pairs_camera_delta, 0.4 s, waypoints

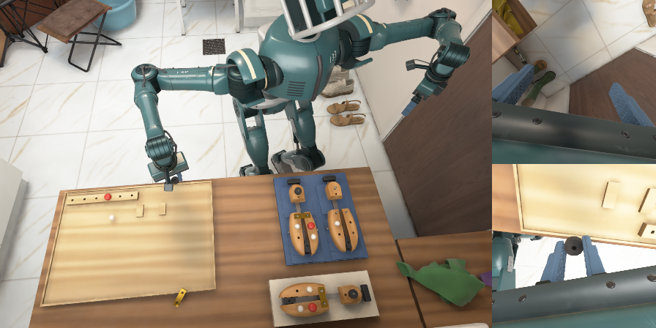R -241 53 955, -3 46 89, -90 38 -22, 24. L 595 -219 1001, -2 46 89, 67 -66 36, 110. Base. Camera 1756, 2 -46 -89

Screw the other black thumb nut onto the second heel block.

R: position x=+101 y=+13 z=-6 rotation rx=+0.8 ry=-18.6 rz=-36.8 grip=-24 | L: position x=+0 y=+0 z=+0 | base forward=+0 left=+0 turn_left=+0.0
